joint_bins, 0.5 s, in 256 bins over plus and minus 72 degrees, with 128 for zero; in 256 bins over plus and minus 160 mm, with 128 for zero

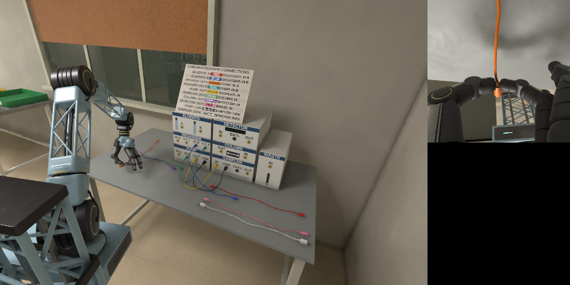R joints -26 39 -14 95 12 70 102, 634 185 63, -38 -5 -92, -7 -99 8, 3, tips 0 -16 157, 30 95 176, 0 11 160, -30 94 176. Torso joints 395. Base. Camera -340 -492 774, 88 13 -45, 16 -99 4

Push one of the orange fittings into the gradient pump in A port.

129 106 137 138 121 137 138 0 128 132 126 128 127 128 128 123 124 128 128 128 128 128 128 128
